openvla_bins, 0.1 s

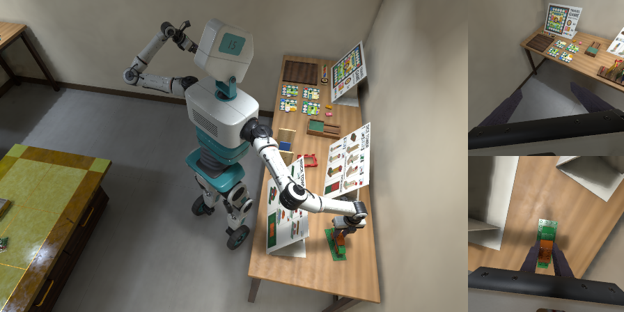R 504 377 1357, 0 61 80, 100 -6 5, 31. L -179 -590 1632, 59 18 78, 50 68 -54, 128. Base. Camera 1391, 0 -61 -80

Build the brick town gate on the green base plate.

128 128 127 128 128 128 91 128 128 128 128 128 128 255 128 128 128
